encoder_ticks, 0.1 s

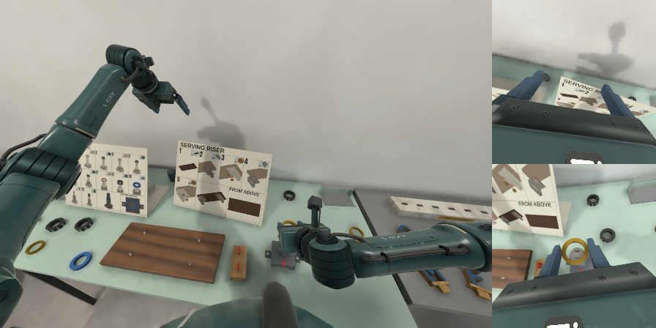R joints 74 37 -105 135 16 -85 -86, 403 -74 969, 71 16 -68, 22 -97 1, 49. L joints 78 41 -40 69 -127 87 13, 666 373 1195, 61 0 -79, 0 -100 0, 110. Torso joints 460. Base. Camera 115 13 1402, 79 12 -60, 15 -99 0
2892,2469,853,3589,2233,1087,1074,49,2933,2519,1590,2838,608,3042,2196,110,460,0,0,2048

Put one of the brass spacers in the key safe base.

2884,2470,845,3586,2220,1090,1077,39,2933,2519,1590,2838,608,3042,2196,110,460,0,0,2048
